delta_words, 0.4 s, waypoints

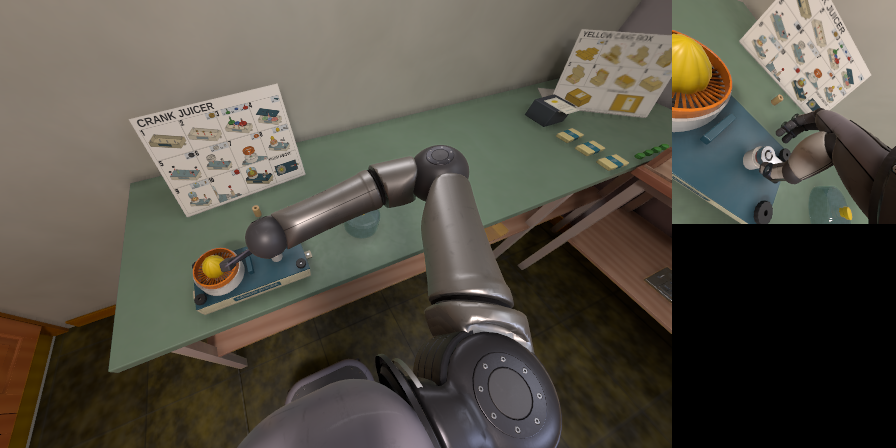R -162 515 302, -2 100 2, -34 -2 94, 40, tips 13 11 104, 20 64 105, 5 64 105, -8 34 55. Base. Head -22 55. Camera 631, 0 82 57, 100 0 0

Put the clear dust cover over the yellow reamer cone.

R right 60 up 48 away 34 tipnear 1 cw 13 close 3t499504500i500500500m500500500r500500500 B500500500 E500500
